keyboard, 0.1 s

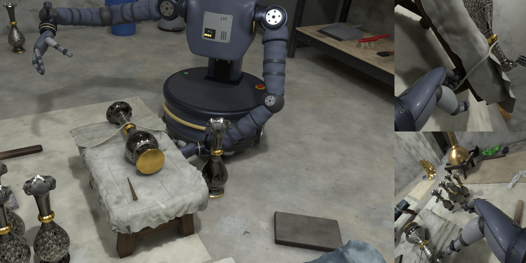R -497 566 1351, 69 54 -49, -68 24 -69, 96, tips 15 -12 123, 21 106 124, 4 106 125, -13 107 122, -28 104 102. L -90 919 1352, -90 -4 44, 44 -17 88, 45, tips 15 -17 124, 21 -76 126, 4 -78 126, -12 -78 122, -27 -80 109. Camera 1056, 3 53 85, 100 -6 0

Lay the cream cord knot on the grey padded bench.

-
